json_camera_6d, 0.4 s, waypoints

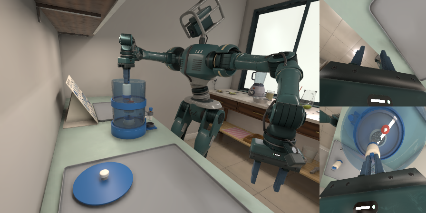R -183 -142 856, -5 96 29, -25 26 -93, 11. L 308 222 453, -7 96 28, -88 -19 44, 46. Base. Camera 407, 6 -96 -28
{"right": {"position": [-0.183, -0.142, 0.856], "rotation": [0.966, 0.124, -0.227, -0.253, 0.265, -0.931], "gripper": 0.011}, "left": {"position": [0.308, 0.222, 0.453], "rotation": [-0.471, 0.219, -0.855, -0.880, -0.190, 0.436], "gripper": 0.046}, "base": [0.000, 0.000, 0.000]}

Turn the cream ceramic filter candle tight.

{"right": {"position": [-0.183, -0.139, 0.857], "rotation": [0.407, 0.291, -0.866, -0.912, 0.066, -0.406], "gripper": 0.000}, "left": {"position": [0.309, 0.222, 0.453], "rotation": [-0.476, 0.224, -0.851, -0.877, -0.191, 0.440], "gripper": 0.046}, "base": [0.000, 0.000, 0.000]}
